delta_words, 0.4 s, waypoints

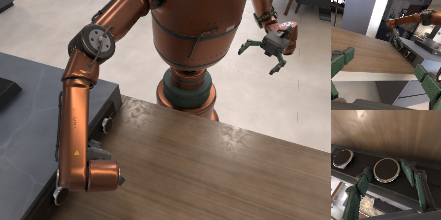R -266 742 426, -42 68 60, -30 52 -80, 74. L 355 613 776, -70 7 -71, -71 -13 69, 138. Camera 815, 0 76 65, 100 0 0

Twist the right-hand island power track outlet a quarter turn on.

R right 35 up 3 tipaway 2 ccw 1 tipleft 1 open 8 L right 0
